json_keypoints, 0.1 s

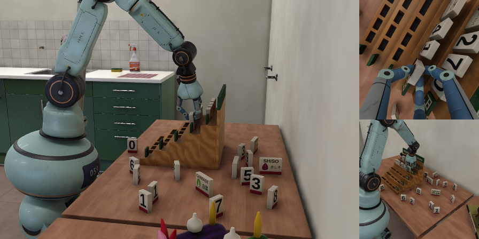R 410 157 1005, 9 30 -95, 99 5 11, 17, tips 0 -21 147, 12 8 147, -11 8 147. Base. Camera 613 -1229 1333, -18 96 -24, 98 18 0
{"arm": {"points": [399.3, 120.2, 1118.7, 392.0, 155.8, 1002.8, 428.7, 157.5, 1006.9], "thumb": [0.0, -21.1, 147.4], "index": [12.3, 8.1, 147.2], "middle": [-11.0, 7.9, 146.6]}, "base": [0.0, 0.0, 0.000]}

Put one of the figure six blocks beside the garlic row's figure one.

{"arm": {"points": [399.0, 121.5, 1115.0, 398.0, 155.2, 999.3, 419.8, 156.3, 1001.5], "thumb": [0.0, -15.3, 145.4], "index": [7.8, 2.7, 144.6], "middle": [-9.2, 5.7, 145.6]}, "base": [-0.1, 0.0, 0.000]}
